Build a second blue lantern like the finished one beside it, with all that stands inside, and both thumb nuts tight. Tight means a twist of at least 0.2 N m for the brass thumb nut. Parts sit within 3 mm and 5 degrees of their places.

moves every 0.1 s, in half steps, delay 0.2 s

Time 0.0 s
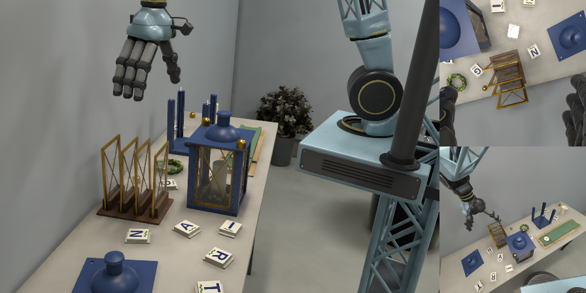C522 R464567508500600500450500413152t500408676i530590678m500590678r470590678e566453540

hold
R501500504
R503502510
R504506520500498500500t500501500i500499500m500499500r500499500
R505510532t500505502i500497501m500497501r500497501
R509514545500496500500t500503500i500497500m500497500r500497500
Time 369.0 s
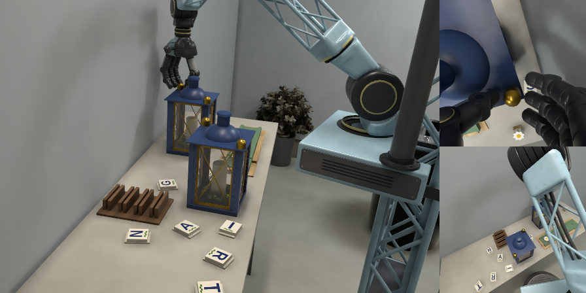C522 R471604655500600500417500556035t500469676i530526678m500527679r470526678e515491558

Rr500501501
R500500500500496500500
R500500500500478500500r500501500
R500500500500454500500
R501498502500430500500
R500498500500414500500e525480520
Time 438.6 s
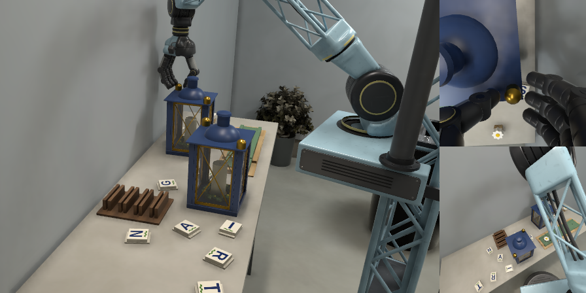C522 R469603653500600500403500523035t500470676i530527678m500528678r470527678e518488559

R502498499500408500500e526482526
R502498499500412500500
R499502498500436500500
R500504500500464500500
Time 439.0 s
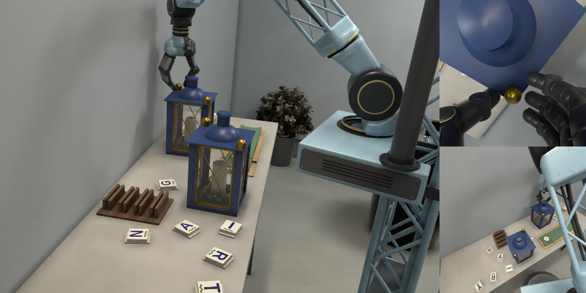C522 R469603654500600500410500456035t500470676i530527678m500528678r470527678e524484565

R500506500500486500500
R501506502500496500500
hold
R500500500
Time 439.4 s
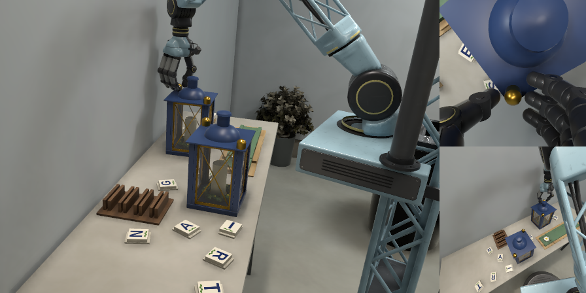C522 R469604653500600500429500429035t500470676i530527678m500528678r470527678e526482568

hold
hold
Rt500503500i500498500m500498500r500498500
Rt500506500i500495500m500495500r500495500
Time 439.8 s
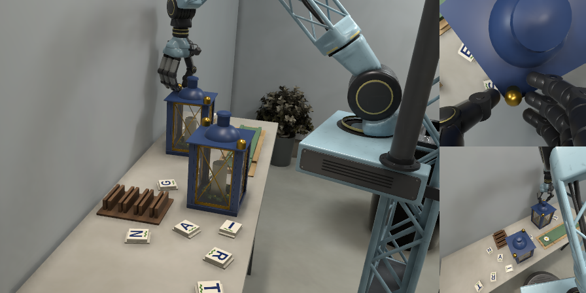C522 R469604654500600500429500429035t500470676i530527678m500528678r470527678e526482568

Ri500495500
Rt500506500i500495500m500495500r500495500
Rt500503499i500498500m500498500r500499500
Rt500510497i500495499m500495499r500495499
R500500500500502500500t500513495i500494498m500493498r500494498
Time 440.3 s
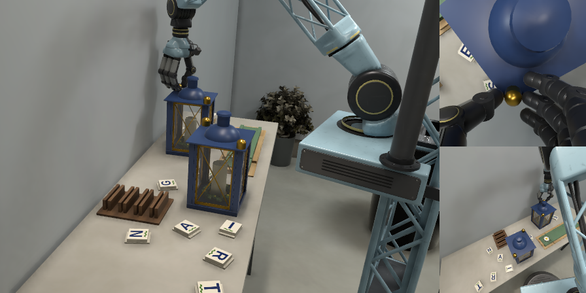C522 R469604654500600500429500429025t500475676i530523678m500523678r470523678e526482568

R500500500500514500500t500511496
R500500500500524500500i500496499m500492498r500496499
R499500498500530500500t500507498i500499500r500499500e486508487
R499498498500534500500t500506498m500494498
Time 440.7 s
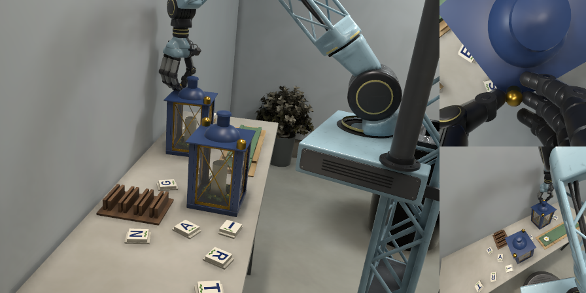C522 R469604654500600500426500432021t500479675i530517677m500523678r470517677e526483568

R499498498500532500500t500505499i500501501r500501501
R499500498500528500500t500504499i500502501m500495499r500502501
R498500501500516500500m500496499
R498500501500506500500t500503499i500502500r500502500
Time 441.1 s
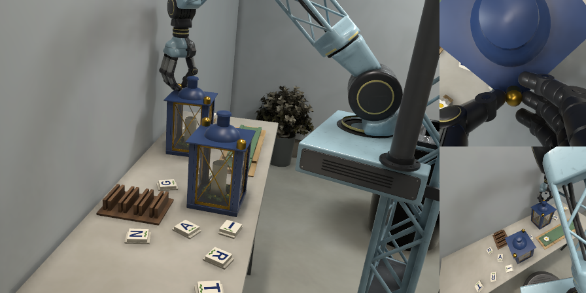C522 R469604654500600500413500451021t500478675i530516677m500523678r470516677e524484565

Rt500502499m500497499
R499500498i500502500r500502500
R499500498500500500500
R500500500500512500500t500504499i500499500m500496499r500500501
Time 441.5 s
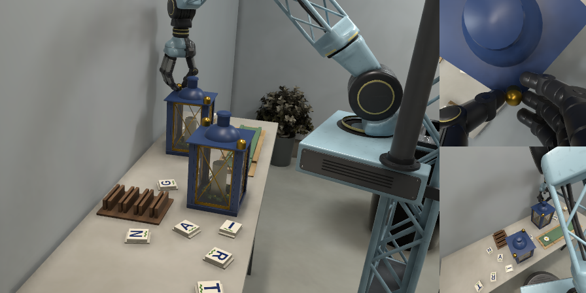C522 R469604654500600500409500458022t500477676i530518677m500523678r470518677e523484565

R500500500500524500500t500506499m500495499r500498500
R500500500500530500500t500507498m500494498
R500500500500532500500
R500500500500530500500t500505499m500496499e486510487
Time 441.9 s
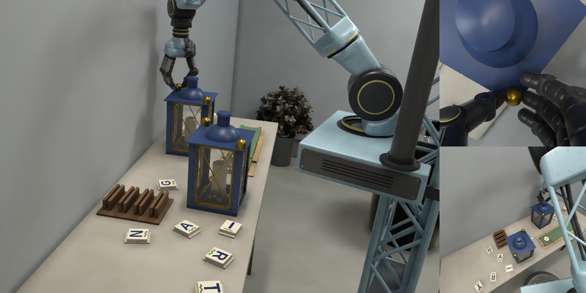C522 R469604654500600500406500466022t500477676i530519677m500522678r470519678e523485564

R500500500500526500500t500503499i500501500r500501500
R498500501500514500500t500502499m500497499r500502500
R500500500t500501499i500502500
R500500500
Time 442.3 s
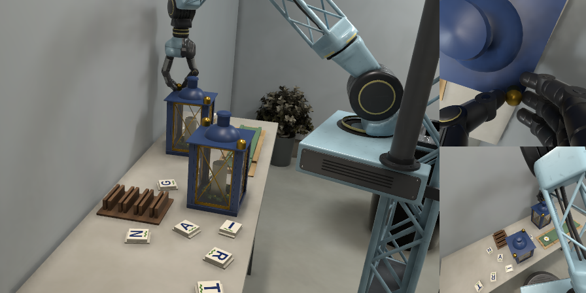C522 R469604654500600500401500488022t500478676i530518677m500523678r470518677e520486562

R500500500500500500500t500503499
R500500500500502500500t500506499i500499500m500496499r500499500
R500500500500512500500t500508497i500497499m500494498r500497499
R500500500500522500500t500508497
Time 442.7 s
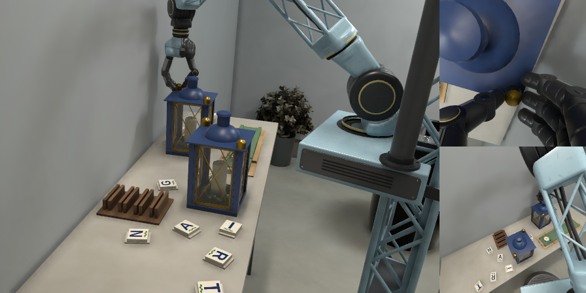C522 R469604654500600500401500490023t500477676i530520677m500522678r470519678e520486562

R500500500500528500500t500507498i500498500
R498500501500530500500t500506498
R498500501500530500500t500505499r500500501
R498500501500526500500i500501501m500495499r500501501
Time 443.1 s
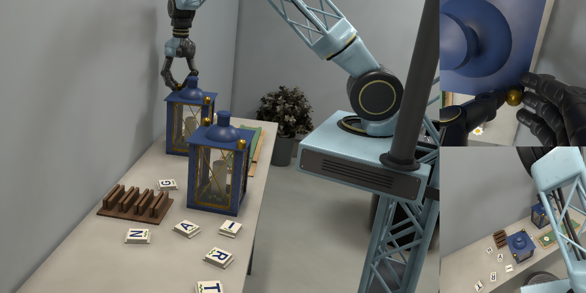C522 R469604654500600500400500506021t500478676i530517677m500522678r470517677e519487561

R498500501500514500500t500504499i500501500m500496499
Rt500504499r500501500
Rt500503499i500501500m500497499r500502500
R500500500t500502499i500502500
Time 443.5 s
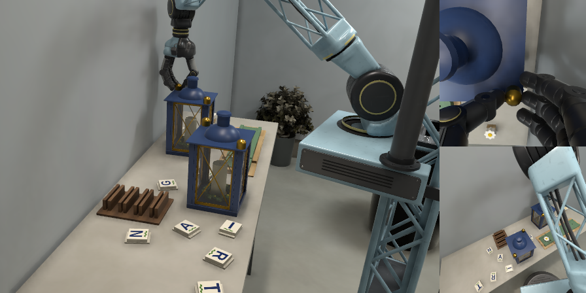C522 R469604654500600500402500521022t500477676i530518677m500522678r470518677e518488560

R500500500500502500500
R500500500500512500500e491506492
R500500500500522500500t500504499i500499500m500496499r500499500
R500500500500528500500t500506499m500495499
R500500500500530500500t500507498i500498500r500498500
R500500500500530500500
